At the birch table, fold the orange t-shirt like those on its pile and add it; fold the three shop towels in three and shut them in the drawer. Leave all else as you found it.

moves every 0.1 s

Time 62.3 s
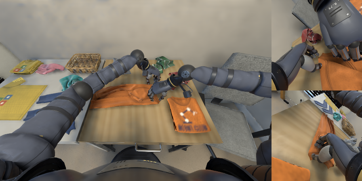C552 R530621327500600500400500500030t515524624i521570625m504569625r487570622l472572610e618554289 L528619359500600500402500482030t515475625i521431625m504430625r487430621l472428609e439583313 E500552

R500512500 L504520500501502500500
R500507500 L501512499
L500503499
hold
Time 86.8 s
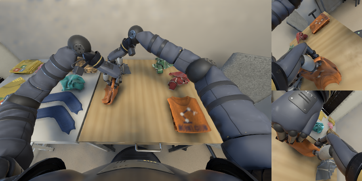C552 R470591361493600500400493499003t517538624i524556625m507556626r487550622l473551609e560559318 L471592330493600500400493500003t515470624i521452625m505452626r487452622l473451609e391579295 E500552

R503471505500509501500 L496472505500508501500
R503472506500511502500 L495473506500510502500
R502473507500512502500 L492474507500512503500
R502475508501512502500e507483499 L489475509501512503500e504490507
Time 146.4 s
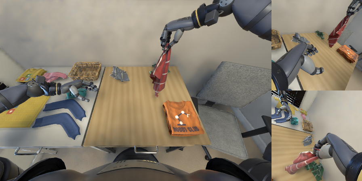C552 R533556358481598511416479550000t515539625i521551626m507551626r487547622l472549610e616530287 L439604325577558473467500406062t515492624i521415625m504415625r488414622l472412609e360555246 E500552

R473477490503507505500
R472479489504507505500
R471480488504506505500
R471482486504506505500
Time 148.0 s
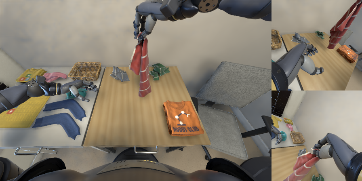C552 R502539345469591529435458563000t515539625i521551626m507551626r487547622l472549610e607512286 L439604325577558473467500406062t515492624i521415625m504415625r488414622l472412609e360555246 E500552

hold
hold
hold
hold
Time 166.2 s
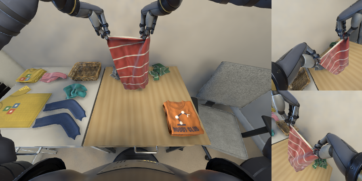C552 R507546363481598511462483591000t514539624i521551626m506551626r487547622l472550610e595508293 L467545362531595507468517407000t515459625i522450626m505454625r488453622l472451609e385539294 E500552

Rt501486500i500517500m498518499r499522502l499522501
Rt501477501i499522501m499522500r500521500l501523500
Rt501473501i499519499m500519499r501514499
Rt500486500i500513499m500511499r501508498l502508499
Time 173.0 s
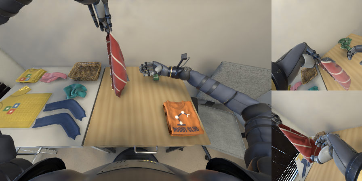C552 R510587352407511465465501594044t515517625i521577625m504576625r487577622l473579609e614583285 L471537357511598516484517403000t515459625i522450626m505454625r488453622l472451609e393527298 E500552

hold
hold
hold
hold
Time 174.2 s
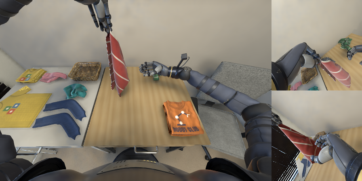C552 R510587352407511465465501594044t515517625i521577625m504576625r487577622l473579609e614583285 L471537357511598516484517403000t515459625i522450626m505454625r488453622l472451609e393527298 E500552

hold
hold
hold
hold
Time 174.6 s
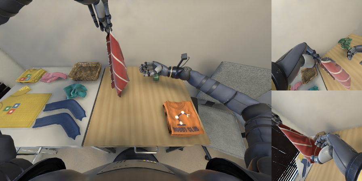C552 R510587352407511465465501594044t515517625i521577625m504576625r487577622l473579609e614583285 L471537357511598516484517403000t515459625i522450626m505454625r488453622l472451609e393527298 E500552

hold
hold
hold
hold
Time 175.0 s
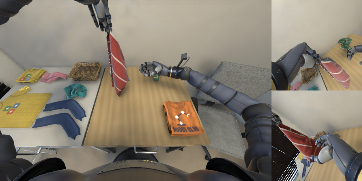C552 R510587352407511465465501594044t515517625i521577625m504576625r487577622l473579609e614583285 L471537357511598516484517403000t515459625i522450626m505454625r488453622l472451609e393527298 E500552

hold
hold
hold
hold
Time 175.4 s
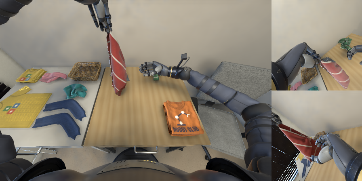C552 R510587352407511465465501594044t515517625i521577625m504576625r487577622l473579609e614583285 L471537357511598516484517403000t515459625i522450626m505454625r488453622l472451609e393527298 E500552

hold
hold
hold
hold
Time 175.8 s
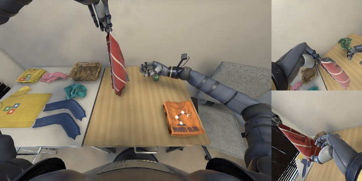C552 R510587352407511465465501594044t515517625i521577625m504576625r487577622l473579609e614583285 L471537357511598516484517403000t515459625i522450626m505454625r488453622l472451609e393527298 E500552

hold
hold
hold
hold
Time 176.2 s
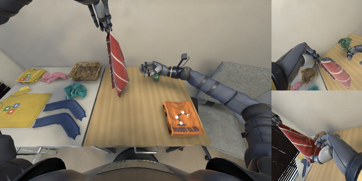C552 R510587352407511465465501594044t515517625i521577625m504576625r487577622l473579609e614583285 L471537357511598516484517403000t515459625i522450626m505454625r488453622l472451609e393527298 E500552

hold
hold
hold
hold
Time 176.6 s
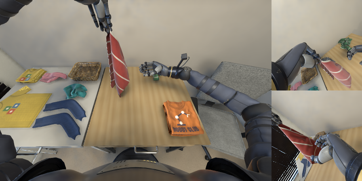C552 R510587352407511465465501594044t515517625i521577625m504576625r487577622l473579609e614583285 L471537357511598516484517403000t515459625i522450626m505454625r488453622l472451609e393527298 E500552

hold
hold
hold
hold
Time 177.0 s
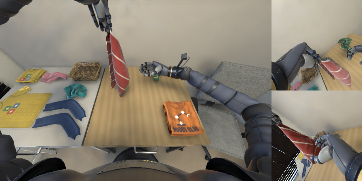C552 R510587352407511465465501594044t515517625i521577625m504576625r487577622l473579609e614583285 L471537357511598516484517403000t515459625i522450626m505454625r488453622l472451609e393527298 E500552

hold
hold
hold
hold
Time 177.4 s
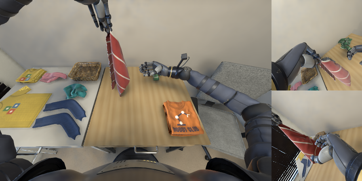C552 R510587352407511465465501594044t515517625i521577625m504576625r487577622l473579609e614583285 L471537357511598516484517403000t515459625i522450626m505454625r488453622l472451609e393527298 E500552

hold
hold
hold
hold
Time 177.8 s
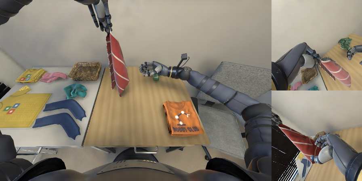C552 R510587352407511465465501594044t515517625i521577625m504576625r487577622l473579609e614583285 L471537357511598516484517403000t515459625i522450626m505454625r488453622l472451609e393527298 E500552

hold
hold
hold
hold
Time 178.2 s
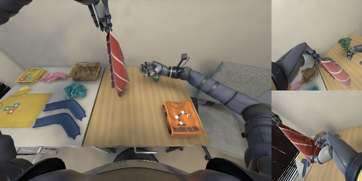C552 R510587352407511465465501594044t515517625i521577625m504576625r487577622l473579609e614583285 L471537357511598516484517403000t515459625i522450626m505454625r488453622l472451609e393527298 E500552

hold
hold
hold
hold
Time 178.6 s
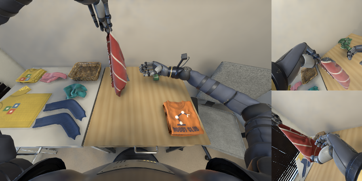C552 R510587352407511465465501594044t515517625i521577625m504576625r487577622l473579609e614583285 L471537357511598516484517403000t515459625i522450626m505454625r488453622l472451609e393527298 E500552

hold
hold
hold
hold
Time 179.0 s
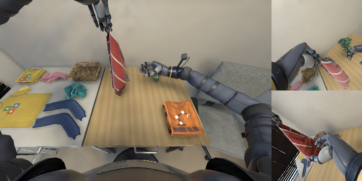C552 R510587352407511465465501594044t515517625i521577625m504576625r487577622l473579609e614583285 L471537357511598516484517403000t515459625i522450626m505454625r488453622l472451609e393527298 E500552

hold
hold
hold
hold
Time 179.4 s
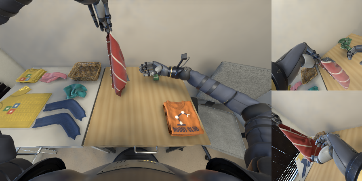C552 R510587352407511465465501594044t515517625i521577625m504576625r487577622l473579609e614583285 L471537357511598516484517403000t515459625i522450626m505454625r488453622l472451609e393527298 E500552

hold
hold
hold
hold
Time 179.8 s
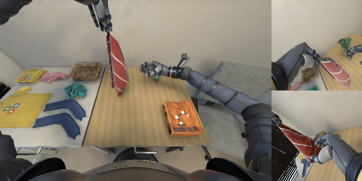C552 R510587352407511465465501594044t515517625i521577625m504576625r487577622l473579609e614583285 L471537357511598516484517403000t515459625i522450626m505454625r488453622l472451609e393527298 E500552

hold
R499499500 L500500499500503500500
R499499500500499501500 L501499499500507500500
R499499501500498501500e496507501 L501499498500511500500
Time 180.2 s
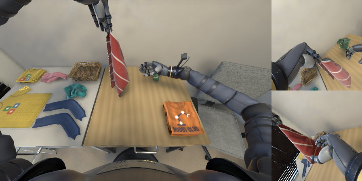C552 R510587352407510465464500593044t515517625i521577625m504576625r487577622l473579609e613584285 L471537357512598515479517404000t515459625i522450626m505454625r488453622l472451609e392528298 E500552

R499499502500498500500e495507502 L501500498500515500500e493506496
R499498502500498500500e495505502 L500500498500516500500
R499498502500497501500e494505503 L500499497500516500500
R499499502e494505503 L501499497500516500500
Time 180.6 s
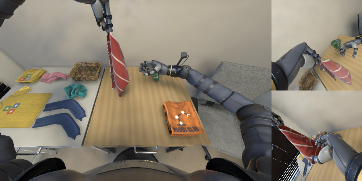C552 R509586353408510461461500592044t515517625i521577625m504576625r487577622l473579609e611586286 L472537356515598512457517412000t515459624i522450626m505454625r488453622l472451609e390530296 E500552

R499499502500498500500e495505502 L502499498500516500500
R500498502500498500500e495504503 L502499498500516499500
R499498502500498500500e495505502 L501500497500516499500
R499498502500498501500e494505503 L501500497500516500500
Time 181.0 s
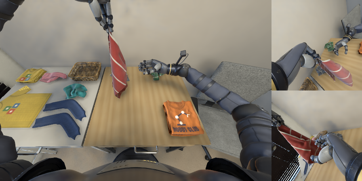C552 R509585354410510458458500591044t515517625i521577625m504576625r487577622l473579609e609588287 L472536355518598508436518425000t515459624i522450626m505453625r488453622l472451609e389534297 E500552

R499499502500497501500e494505503 L501499497500516500500
R500498502e494503504 L502499498500516500500t505463479
R500498502500498500500 L502499498500515500500
R499498502500498500500 L501500497499515500500
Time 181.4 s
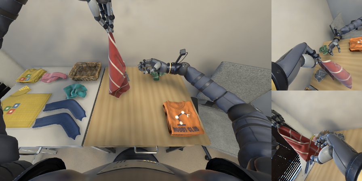C552 R509585354411509455455500589044t515517625i521577625m504576625r487577622l473579609e606590288 L473536354519598504420518443000t515459624i522450626m505453625r488453622l472451609e391536299 E500552

R499498502500498501500 L501500497499516500500
R499498502499497501500 L501500498500516500500
R499498502 L502499498500516500500
R499498502500498500500 L502499497500516500500
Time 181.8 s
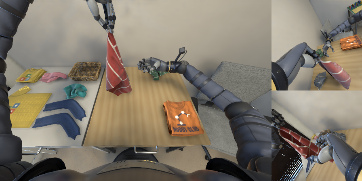C552 R508584355413508452452500588044t515517625i521577625m504576625r487577622l473579609e605589290 L474536352519598498408518464000t515458624i522450626m505453625r488453622l472451609e395538302 E500552

R499499501500497500500 L502499497500516500500
R499498501 L502499498500516500500
R500498502500498500500 L501500498500516500500
R500498502500497501500 L502500497500516500500
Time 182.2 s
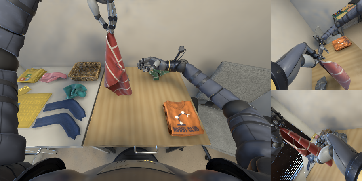C552 R508583356415507449449500586044t515517625i521577625m504576625r487577622l473579609e603589292 L474536351519598494402518488000t516458624i522450626m505453625r488453622l472451609e400539306 E500552

R499498502 L502499498499515500500
R499499502500499500500 L501499498499512500500
R499499501500499500500 L501500498500509500500e507496503
hold
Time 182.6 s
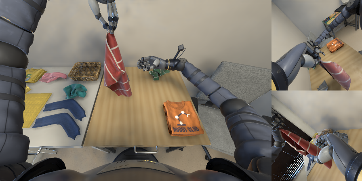C552 R508583357416507447447500584044t515517625i521577625m504576625r487577622l473579609e601589293 L475536350517598490402518507000t516458624i522450626m505453626r488453622l472451609e405539309 E500552

hold
hold
hold
hold
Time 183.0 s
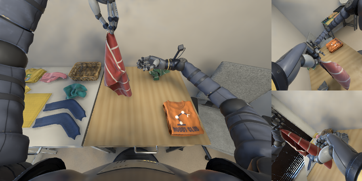C552 R508583357416507447446500584044t515517625i521577625m504576625r487577622l473579609e601589293 L475536350517598490402518507000t516458624i522450626m505453625r488453622l472451609e405538309 E500552

hold
hold
R500500500
hold
